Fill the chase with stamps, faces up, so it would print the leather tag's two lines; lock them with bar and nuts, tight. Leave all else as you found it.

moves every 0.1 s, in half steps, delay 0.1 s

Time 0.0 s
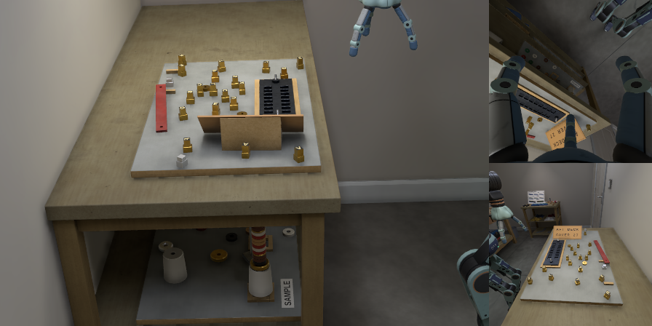C529 R573641641501600500517500402142t500418647i571541647m429541647e635525614

hold
R499492498
R496478498e498478501
R494466499e495460504
R496468501e494456505
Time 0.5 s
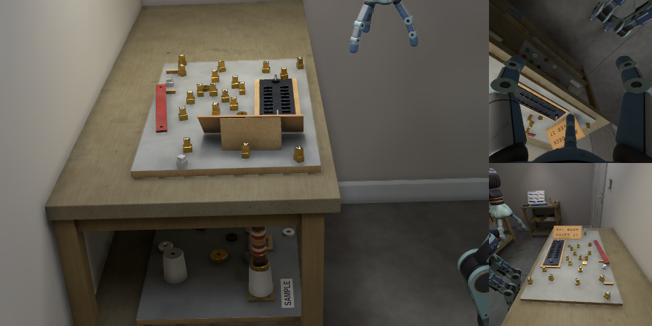C529 R572638641500600500517500402142t500418647i571541647m429541647e635524614

R501488502e494472505
R507500502
R508502501
hold
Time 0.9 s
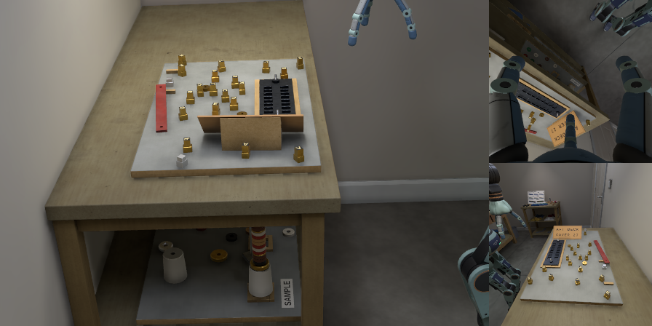C529 R572635641501600500517500402142t500418647i571541647m429541647e634518615

hold
hold
B503499499
B510494495
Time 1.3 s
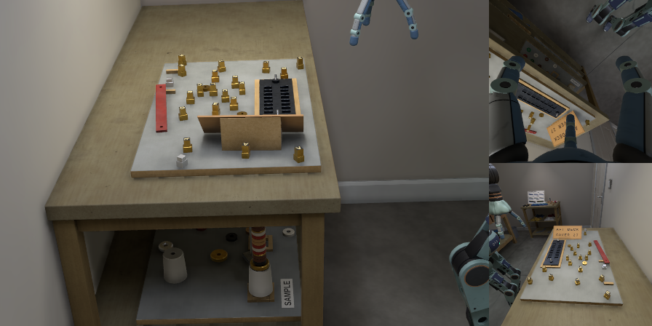C529 R572635641501600500517500402142t500418647i571541647m429541647e634518615

B521488489
B532481484
B541476480
R494504502 B547471476
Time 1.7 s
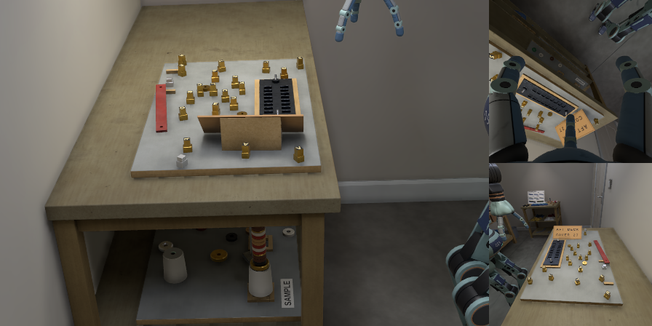C529 R560635651501600500513500401142t500418647i571541647m429541647e621518621

B551468474
B554467473
B555467472
B552469473
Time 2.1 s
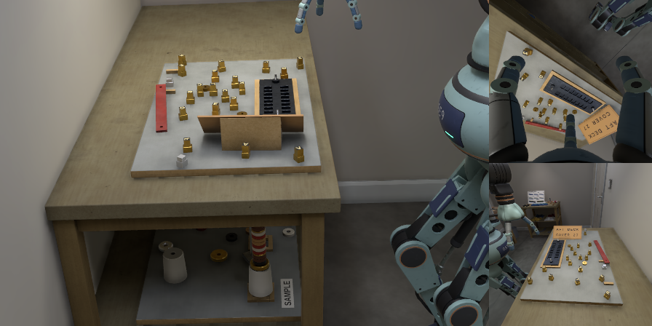C529 R539635669501600500505500400142t500418647i571541647m429541647e597518635

B547471475
B541475479
B533480483
B523487489
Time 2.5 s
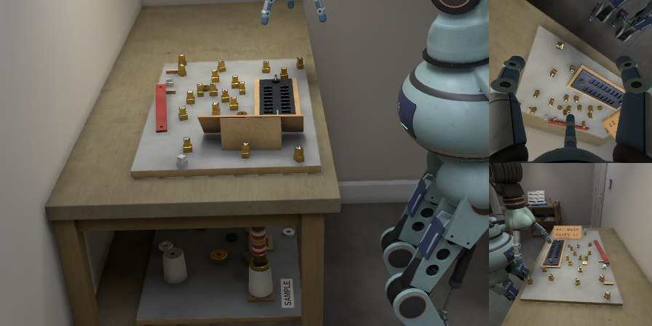C529 R523635686501600499498499400142t500418647i571541647m429541647e579518648

B512493494
hold
hold
hold
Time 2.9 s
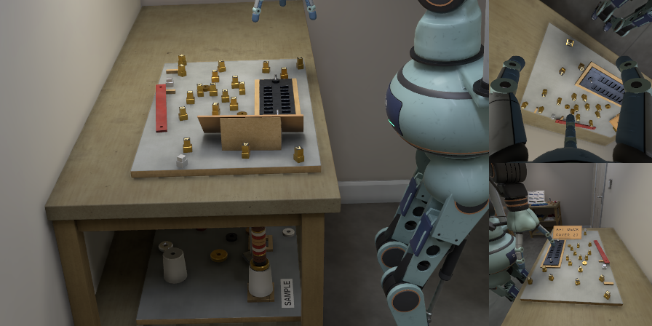C529 R522635688501600500497500400142t500418647i571541647m429541647e576518650

hold
hold
hold
hold
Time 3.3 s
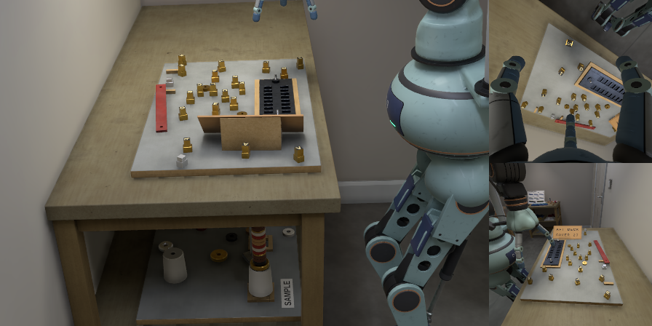C529 R521635688501600500497500400142t500418647i571541647m429541647e576518649

hold
hold
hold
R495500497t500512500i490494500m510494500
R490500490500496500500
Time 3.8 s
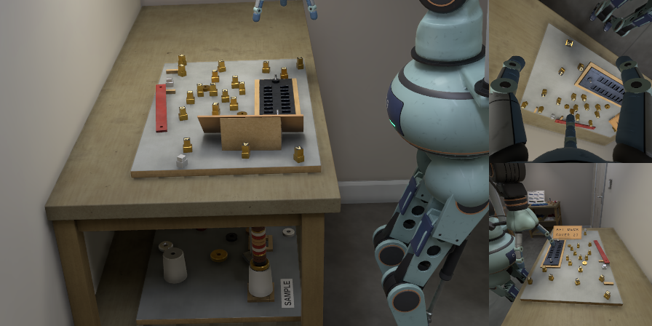C529 R521635688501600500497500400142t500420647i569540647m431540647e576518650

R476500481500492500500t500511500i491495500m509495500
R463500471500490500500t500507499i491495499m509495499
R450500461500486500500t500506500i491495500m509495500
R442500452500484500500t500505500i491495500m509495500
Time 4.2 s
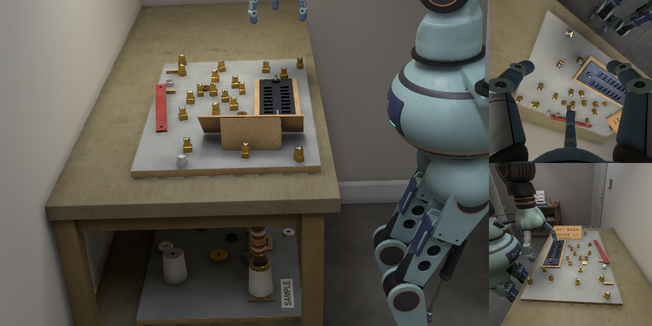C529 R515635683501600500503500400117t500433647i557533647m443533647e574518649

R438504450500482503500t500506500i490494500m510494500
R437508449500482503500t500507500i490494500m510494500
R439518449498482501500t500508500i490494500m510494500
R441528450498484501500t500508500i490494500m510494500
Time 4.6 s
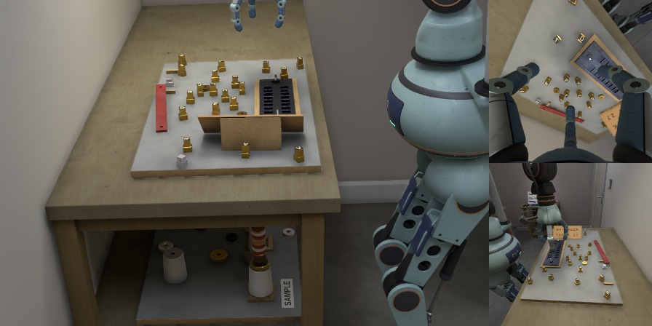C529 R500637671501600500519500402092t500442647i545526647m455526647e565522646

R447534458498486501500t500508500i490494500m510494500
R456532466498488501500t500508500i491495500m509495500
R472524479501492502500t500508500i495498500m505498500
R485514489501496502500t500511500i496498500m504498500
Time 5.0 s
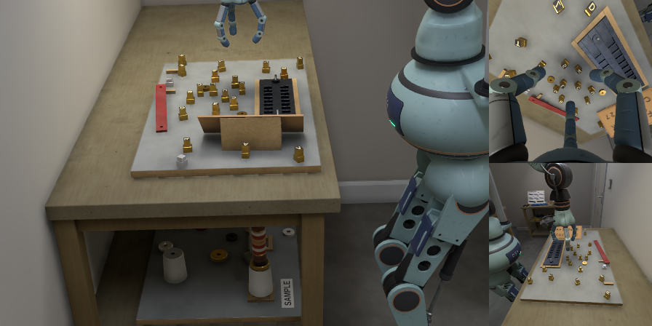C529 R491644664501600500527500404070t500451647i535520647m465520647e556527645

R495506494t500504500i498499500m502499500
Rt500509498i487492496m513492496
Rt500505500i499499500m501499500
Rt500511498i489493497m511493497
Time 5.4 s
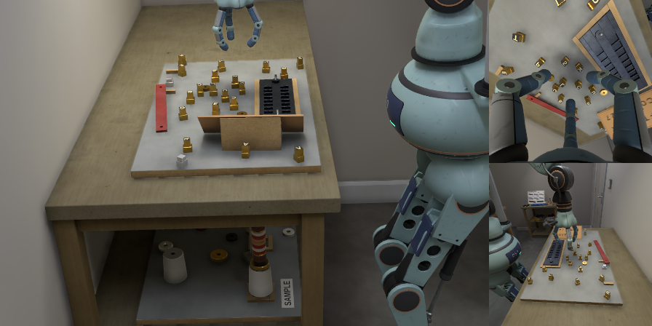C529 R490644663500600500528500404052t500461646i527516645m473516645e556528645

Rt500501501i506503502m494503502
Ri505503501m495503501
hold
hold
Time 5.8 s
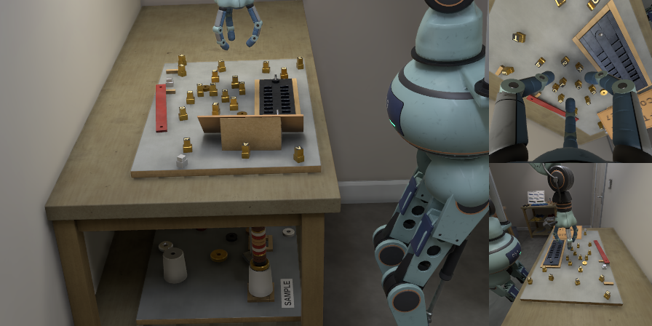C529 R490644663500600500528500404058t500462647i532518647m468518647e556527645

hold
hold
R500500500500506500500t500506500i495497500m505497500
R499500498500514500500t500512500i489494500m511494500
R502500496500532500500t500512500
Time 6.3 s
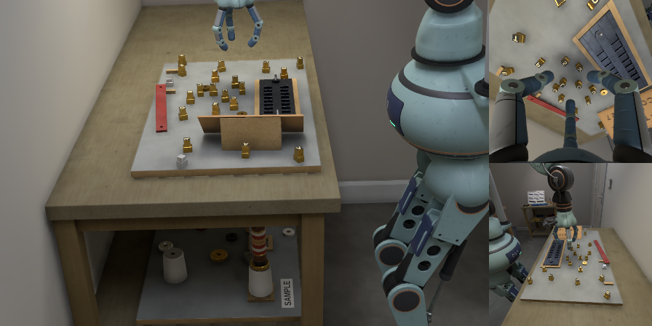C529 R490644663500600500526500403058t500463647i532518647m468518647e556527645

R503500495500550500500t500512500i489494500m511494500
R504500492498568501500t500503499i496498499m504498499
R504500489497578500500t500506498i493496497m507496497
R504500489499584498500t500502499i498499499m502499499
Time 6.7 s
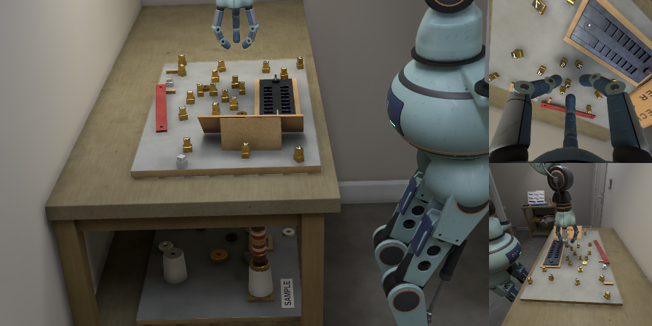C529 R491645661500600500483500401031t500476646i520512646m480512646e556527644

R502500490500588500500t500505499i495497498m505497498
R504504489498588501500t500504499i496497499m504497499
R505510491498586501500t500500501i500500501m500500501
R505526491500586500500t500500501i500500501m500500501
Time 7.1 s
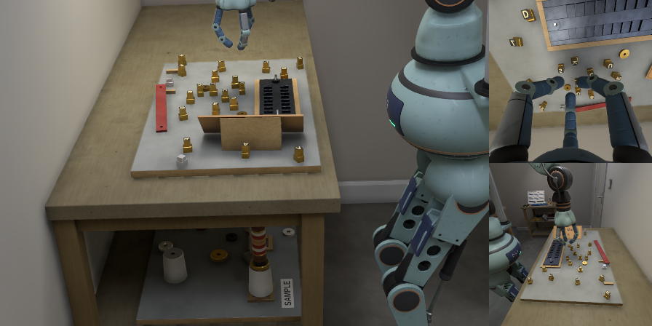C529 R492645659500600500428500431020t500481645i515509644m485509644e556527644

R504540489499584498500t500497502i503502502m497502502
R501550492497570500500t500502499i498499499m502499499
R501556494498558501500t500499500i501501501m499501501
R502552496500538500500
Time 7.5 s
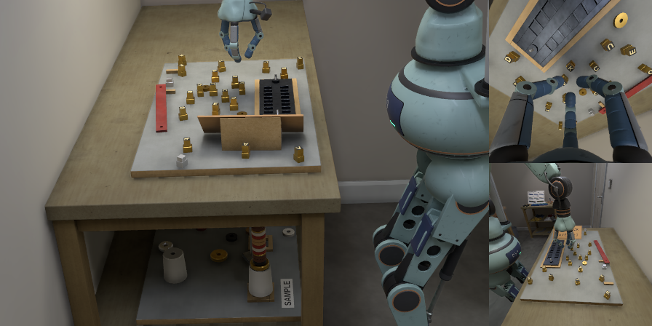C529 R492654657500600500402500481022t500480646i516509646m484509646e551531644

R503546497500520500500t500499501
R502534499
R500520500
hold
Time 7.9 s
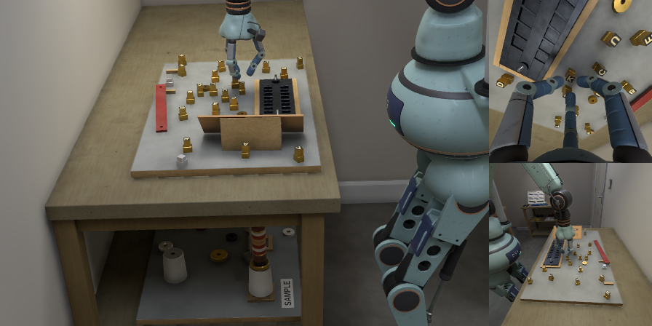C529 R493663657500600500400500495024t500480647i517510647m483510647e547534645

hold
hold
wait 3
R500506500
R502512499
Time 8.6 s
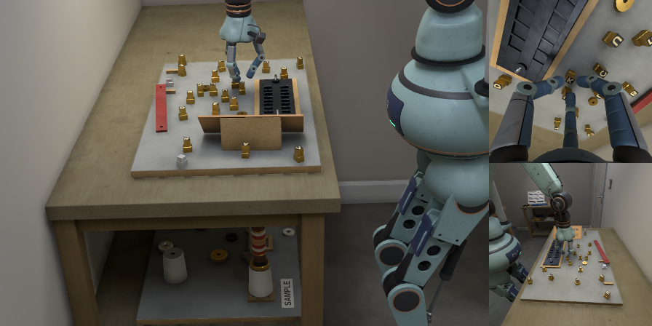C529 R492663657500600500400500495024t500480647i517510647m483510647e547534645

R502520499
R500522500
R500520500
R500514500t500505500i496497500m504497500
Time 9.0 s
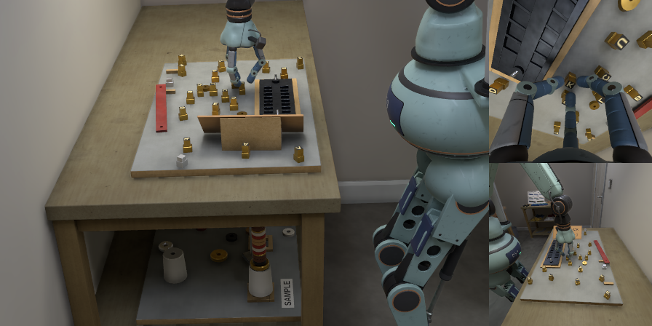C529 R493668657500600500400500495024t500480647i517510647m483510647e544536645

R500510500
Rt500505500i496497500m504497500
Rt500505500i495497500m505497500
Rt500505500i495498500m505498500
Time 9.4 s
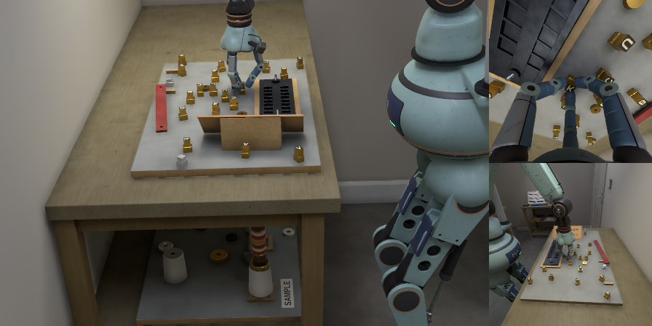C529 R493669657500600500400500495016t500485647i514508647m486508647e544537645

Rt500501499i498499499m502499499
Rt500504497i494497496m506497496
Rt500505497i493496495m507496495
Rt500505498
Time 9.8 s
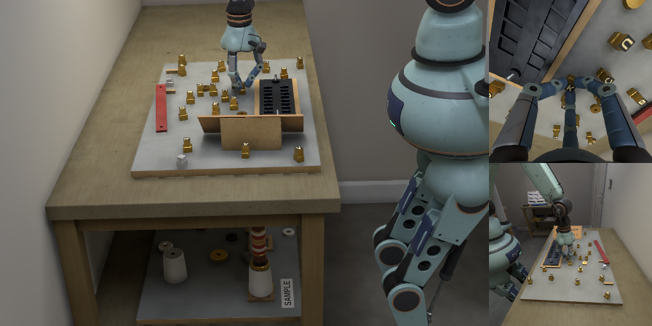C529 R493669657500600500400500495013t500486646i513507647m487507647e544537645

Ri494497497
R500492500
R500480500
R500464500
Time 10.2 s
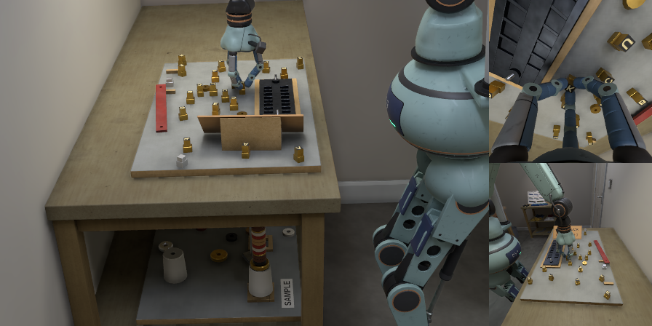C529 R493669657500600500400500495012t500487646i513507646m487507646e544537645

R502454499
R502456496500496500500
R505468491500488500500
R511484475500470500500
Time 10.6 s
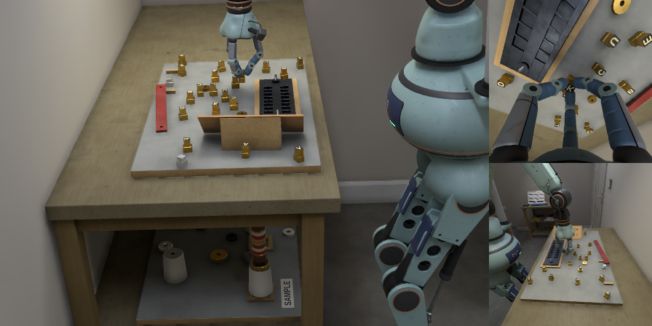C529 R493659656500600500400500492012t500487646i513507646m487507646e550531644

R517494458500452500500
R522500442502434499500
R526500431502420499500
R530500426500412500500
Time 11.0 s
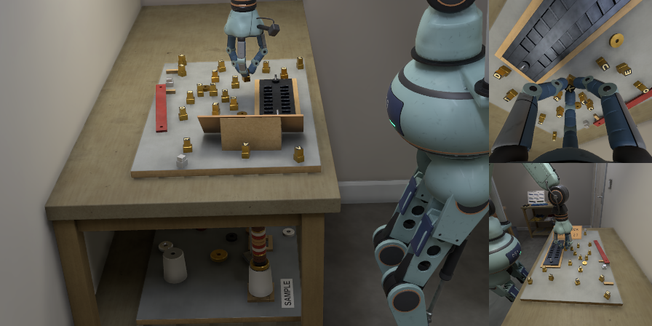C529 R497658646500600500411500454012t500487646i513507646m487507646e553529638

R530500426500412500500
R531500425500412500500
R529500429500416500500
R526500440500426500500
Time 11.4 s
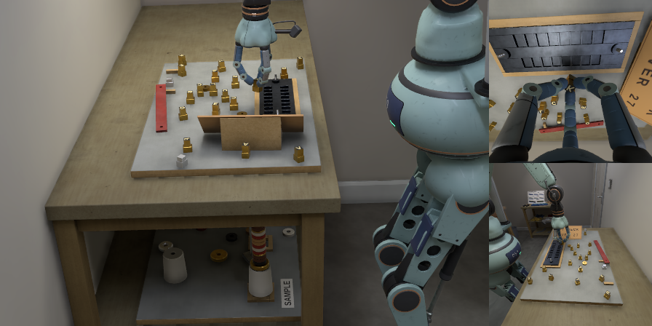C529 R503658630500600500458500409012t500487646i513507646m487507646e557526631

R522504451499440498500
R513512469499462498500
R504518483500482500500
R502522493500494500500
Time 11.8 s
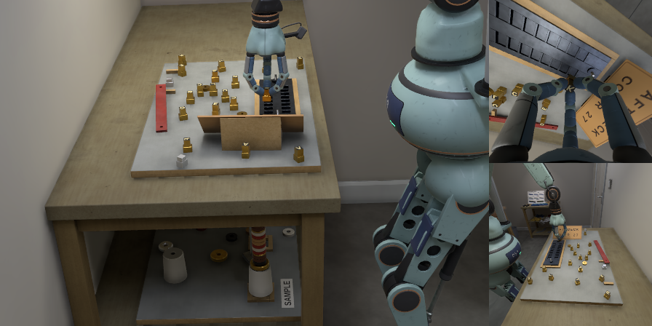C529 R507660621500600500495500400012t500487646i513507646m487507646e556526628

R502524499
R500518500
R500510500
R500504500
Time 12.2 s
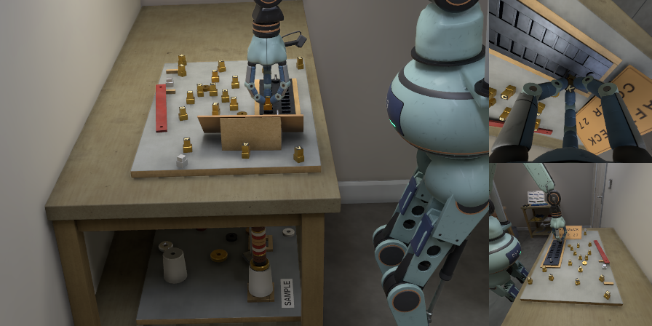C529 R508664620500600500497500400012t500487646i513507646m487507646e554528627

hold
Ri493498497m507498497
hold
hold
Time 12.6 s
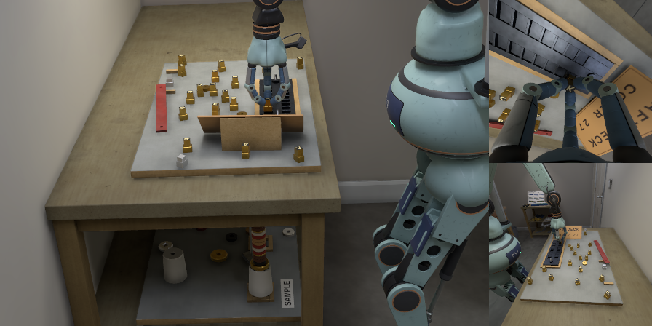C529 R508665620500600500497500400012t500487646i513507646m487507646e553528627

hold
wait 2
R501502502500496500500
R501506502
R501506502500498500500
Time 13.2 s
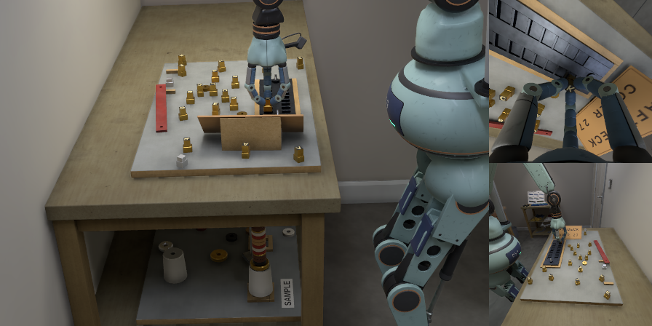C529 R508665621500600500498500400012t500487646i513507646m487507646e553529627

R500504500
hold
hold
hold
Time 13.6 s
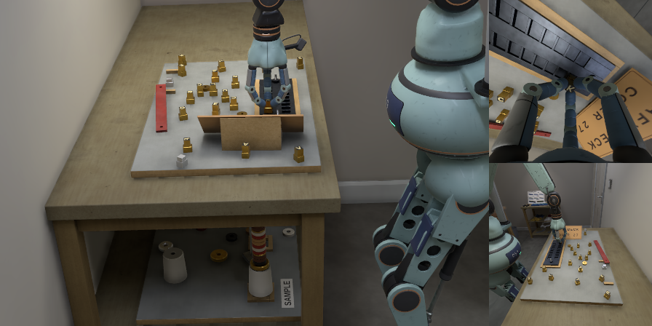C529 R508666621500600500499500400012t500487646i513507646m487507646e553529627

R502502499
R502506499
R501508502
R501508502
R500506500
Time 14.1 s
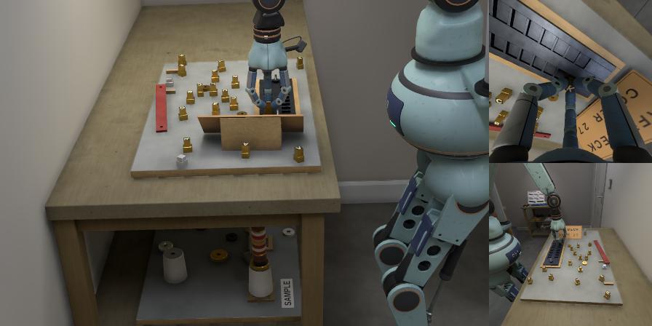C529 R508667621500600500499500400012t500487646i513507646m487507646e552529627

hold
R500502500
hold
R500500500
hold
